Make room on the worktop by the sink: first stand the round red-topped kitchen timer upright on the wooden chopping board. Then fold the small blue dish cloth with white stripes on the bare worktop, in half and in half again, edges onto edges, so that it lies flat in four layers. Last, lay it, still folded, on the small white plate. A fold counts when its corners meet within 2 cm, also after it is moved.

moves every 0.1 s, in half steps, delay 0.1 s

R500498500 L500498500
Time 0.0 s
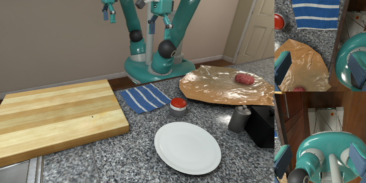C531 R462529480500600500453500588096e477490547 L520534420500600500453500588096e568488473

L506508489500498500500
L516526472500494500500
L528544452500492500500
L536558435500490500500
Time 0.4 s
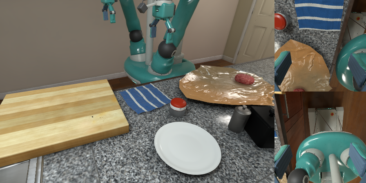C531 R462529480500600500453500588096e477490547 L523538415500600500451500587096e566487473

L539566426500486500500
L540568423497486499500
L539570428497488499500
L538574430498486501500
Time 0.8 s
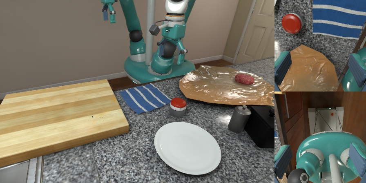C531 R462529480500600500453500588096e477490547 L531553399500600501443499582096e559487467

L535580434497486499500
L531584440499488498500
L525576451499488498500
L518560465497490499500
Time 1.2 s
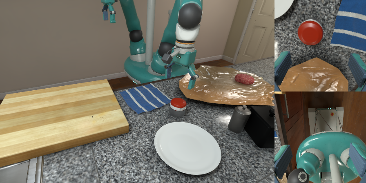C531 R462529480500600500453500588096e477490547 L539572386500600501435499576096e555491454

L511536480
L504512494498498501500
hold
L500498500
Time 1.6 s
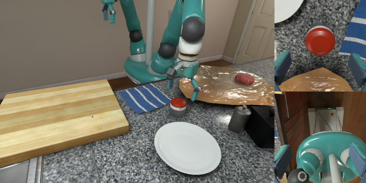C531 R462529480500600500453500588096e477490547 L541579382500600500432500573096e554494447

L500498500500500500496
L497510497
L492530490500500500490
L492550490
